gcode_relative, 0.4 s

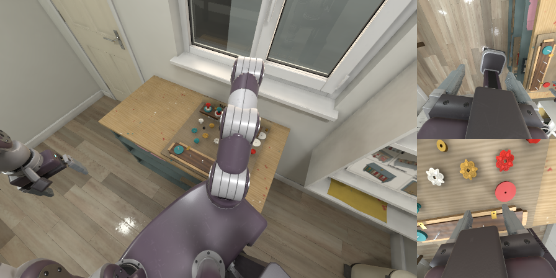R 212 -398 101, 1 1 -100, -95 -31 -1, 69. L 415 176 395, 0 0 -100, 0 -100 0, 94. Base. Head -43 57. Camera -7 -49 886, 40 -37 -84, -68 -73 0

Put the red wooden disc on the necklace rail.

T1 G91 G1 X-43.1 Y-29.8 Z-19.3
T2 G91 G1 X-0.7 Y-0.6 Z0.3
